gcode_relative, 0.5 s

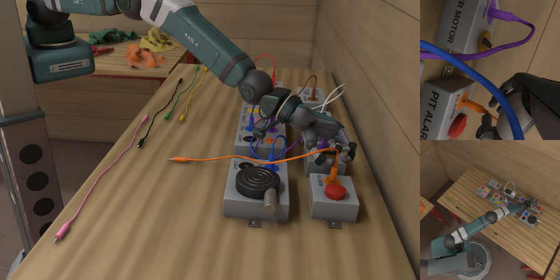R 320 -826 91, -32 -82 -47, 93 -36 0, 7, tips 18 31 107, 18 63 108, 7 43 74. Base. Camera -281 -1176 481, 55 70 -46, 79 -62 0

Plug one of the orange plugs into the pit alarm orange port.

G91 G1 X-0.7 Y-0.1 Z0.0 A0.0 B0.0 C0.0 S0.4
M100 (thumb) -0.6 2.0 0.1
M100 (index) 0.8 -6.8 0.2
